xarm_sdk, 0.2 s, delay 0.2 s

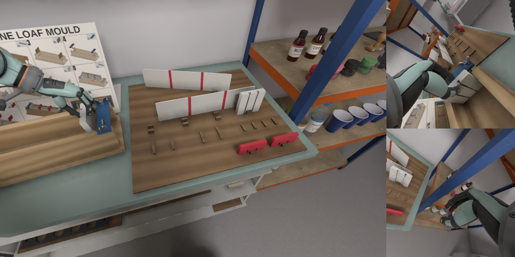R 481 -399 282, 0 0 -100, 99 -17 0, 21, tips 13 22 105, 20 56 105, 6 56 105. L 513 307 126, 4 -7 -100, -33 94 -8, 11, tips 13 -26 104, 17 -50 105, 4 -49 105. Base. Head 0 40. Camera 163 0 468, 65 0 -76, 0 -100 0
right.set_servo_cartesian([480.6, -398.9, 282.4, -179.8, 0.1, 80.2])
right.set_gripper_position(222)
right.move_thumb(13.0, 22.4, 104.8)
right.move_index(20.2, 55.9, 105.4)
right.move_middle(5.5, 56.3, 105.4)
left.set_servo_cartesian([512.7, 306.9, 125.6, -175.6, 0.6, -160.4])
left.set_gripper_position(121)
left.move_thumb(13.2, -25.5, 104.2)
left.move_index(17.4, -49.8, 104.9)
left.move_middle(3.9, -49.4, 104.8)
base.move(0.0, 0.0, 0.0)
head.move(0.0, 40.1)

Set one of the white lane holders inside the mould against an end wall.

right.set_servo_cartesian([480.3, -399.2, 282.5, -179.8, 0.1, 80.2])
right.move_thumb(13.3, 21.7, 104.9)
right.move_index(19.9, 55.6, 105.3)
right.move_middle(5.7, 56.6, 105.4)
left.set_servo_cartesian([514.3, 301.2, 112.7, -175.6, 0.7, -160.4])
left.set_gripper_position(0)
left.move_thumb(13.5, -36.6, 101.1)
left.move_index(16.9, -43.2, 102.7)
left.move_middle(4.0, -43.8, 102.1)
base.move(0.0, 0.2, 0.0)
head.move(-0.1, 40.0)
